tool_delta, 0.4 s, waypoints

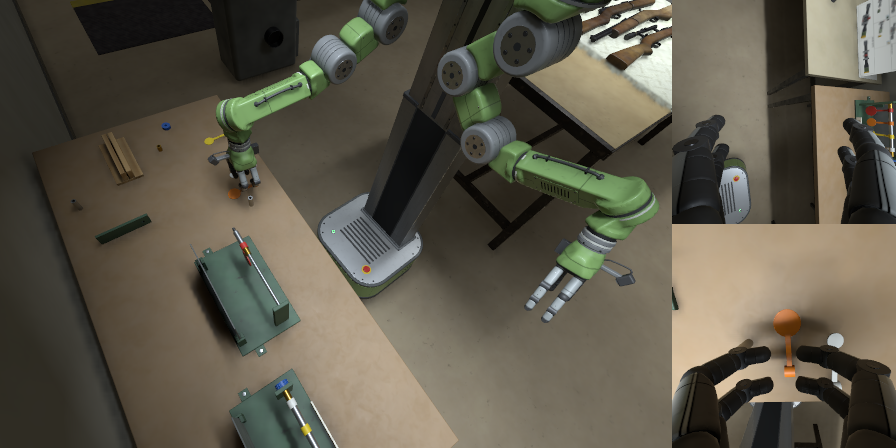R -179 895 661, -1 100 -6, -52 5 85, 24, tips 18 -20 131, 18 20 131, -18 20 131, -18 -19 131. L 560 687 241, -17 86 -48, -79 -41 -46, 126, tips 18 74 147, 18 -74 147, -18 -74 147, -18 74 147. Base. Camera 948, 10 86 50, 99 -12 0

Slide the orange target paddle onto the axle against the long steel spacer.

R495507556494495495501t500500500i500500500m500500500r500500500 L500500500 B500500500
